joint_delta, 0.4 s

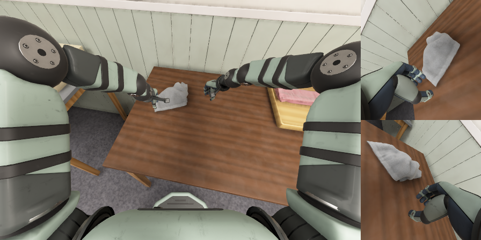R joints 128 15 20 88 7 -9 -34, 621 -146 129, 0 0 -100, 91 42 0, 31, tips 13 18 104, 18 61 105, 4 61 105, -10 61 102. L joints 135 2 21 103 22 5 4, 572 126 124, 0 -1 -100, -100 -3 0, 30, tips 13 -18 104, 18 -61 106, 3 -61 105, -10 -61 102. Torso joints 701. Base. Head 0 55. Camera 128 2 623, 57 0 -82, 0 -100 0

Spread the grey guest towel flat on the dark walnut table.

R500501499500499500499501t500500501i500500500m500500500r500500500 L500498501499501499501501t500501500i500500500m500500500r500500500 B507546505
